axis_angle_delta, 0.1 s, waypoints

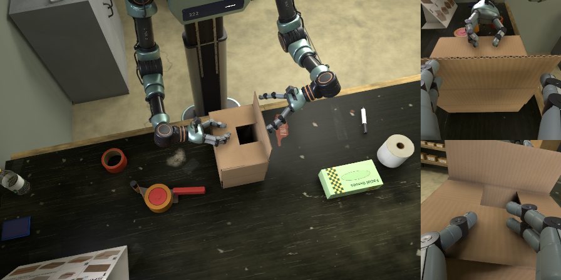R 467 -60 208, 7 97 -24, 98 -2 20, 37, tips 0 -27 145, 12 28 147, -12 28 146. L 467 106 269, -7 -88 -46, -99 11 -7, 126, tips 0 75 146, 12 -74 147, -12 -74 147. Base. Camera 1082 -213 1318, -47 7 -88, 25 97 -5

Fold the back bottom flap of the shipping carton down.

right position: 0.1 -0.2 -1.2; rotation: -0.99 -0.06 -0.13 1.3; gripper: 4.2; thumb: 0.0 -0.4 0.1; index: 0.0 0.0 0.0; middle: 0.0 0.0 0.0
left position: -0.2 -4.2 -0.5; rotation: 0.79 -0.10 0.61 0.3; thumb: 0.0 0.0 0.0; index: 0.0 0.1 0.1; middle: 0.0 0.0 0.0
base: 0.0 0.0 -0.1
